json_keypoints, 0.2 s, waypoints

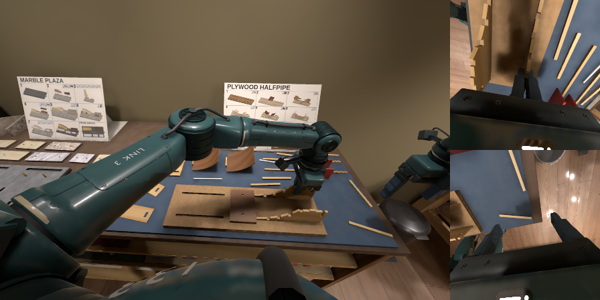R 470 -378 1012, -1 -1 -100, 21 -98 1, 96. L 469 -122 940, 0 0 -100, 98 20 -1, 5. Base. Head 15 41. Camera 111 21 1385, 72 19 -66, 25 -97 0
{"right": {"points": [470.8, -376.8, 1131.9, 457.9, -321.6, 1011.3, 482.0, -435.2, 1012.6]}, "left": {"points": [469.7, -121.9, 1060.2, 481.5, -119.8, 940.1, 456.6, -124.9, 940.2]}, "base": [0.0, 0.0, 0.000], "head": [0.255, 0.724]}

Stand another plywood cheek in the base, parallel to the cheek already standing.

{"right": {"points": [470.5, -376.7, 1132.0, 457.6, -321.5, 1011.4, 481.7, -435.1, 1012.7]}, "left": {"points": [469.7, -122.0, 1060.2, 487.9, -118.6, 940.0, 450.2, -126.2, 940.3]}, "base": [-0.2, 0.0, 0.000]}
